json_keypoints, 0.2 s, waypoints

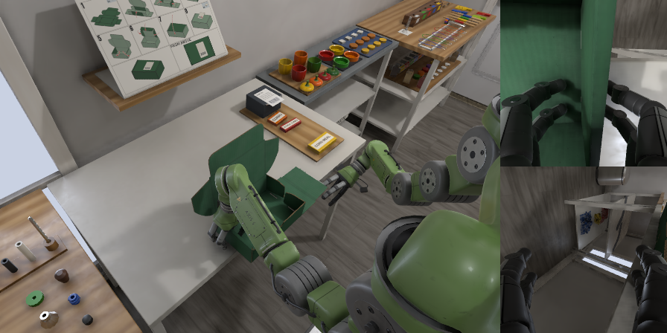R 440 -316 722, 21 80 -56, 0 57 82, 126, tips 18 -74 146, 18 74 147, -18 74 147, -18 -74 146. L 525 110 820, 1 8 -100, 0 100 8, 45, tips 18 30 147, 18 -30 146, -18 -30 147, -18 30 147. Base. Camera 114 461 1703, 47 -50 -72, -71 -71 3
{"right": {"points": [414.8, -411.9, 788.6, 440.5, -357.2, 661.8, 440.4, -274.0, 781.9], "thumb": [18.3, -73.9, 146.3], "index": [18.4, 74.1, 146.5], "middle": [-18.4, 74.0, 146.8], "ring": [-18.4, -74.3, 146.3]}, "left": {"points": [523.5, 100.8, 939.4, 524.8, 142.2, 822.2, 524.4, 77.9, 817.2], "thumb": [18.4, 30.5, 146.6], "index": [18.4, -30.0, 146.3], "middle": [-18.4, -30.2, 146.5], "ring": [-18.4, 30.2, 146.8]}, "base": [0.0, 0.0, 0.000]}

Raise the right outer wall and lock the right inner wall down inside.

{"right": {"points": [416.8, -412.5, 799.7, 441.9, -356.1, 675.9, 441.2, -276.8, 788.6], "thumb": [18.3, -64.9, 146.3], "index": [18.4, 65.1, 146.5], "middle": [-18.4, 66.0, 146.8], "ring": [-18.4, -65.3, 146.3]}, "left": {"points": [521.1, 98.5, 923.3, 521.6, 148.9, 807.8, 521.5, 72.9, 800.0], "thumb": [18.4, 30.1, 146.9], "index": [18.4, -41.9, 149.3], "middle": [-18.4, -42.4, 148.5], "ring": [-18.4, 30.0, 146.9]}, "base": [-0.1, -0.1, 0.000]}
